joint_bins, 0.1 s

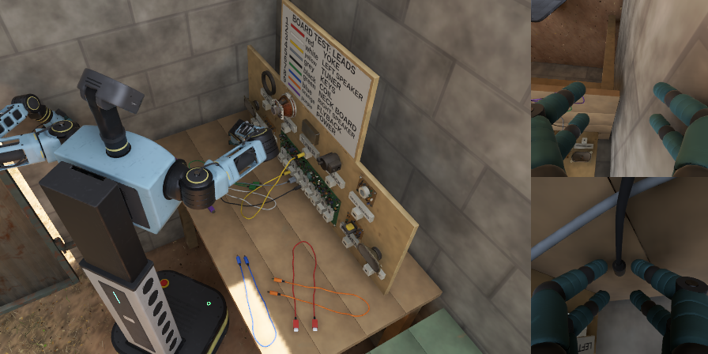R joints 85 20 -121 71 64 -25 -42, 641 -60 27, 54 30 -78, -48 88 1, 22, tips 19 -19 131, 19 19 131, -19 19 131, -19 -19 131. L joints 83 148 -89 138 111 -62 -135, 243 435 197, 42 -23 -88, 50 87 1, 65, tips 19 40 131, 19 -41 131, -19 -41 131, -19 41 131. Torso joints 710. Base. Camera -553 -729 1318, 60 28 -75, 42 -91 0

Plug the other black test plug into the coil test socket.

126 130 129 130 117 130 136 47 128 129 128 128 126 128 128 126 128 128 130 128 128 128 128 128 128 128 128 149 128 128 128 128 128 128 128 128 128 128 128 128 128 128 128 128
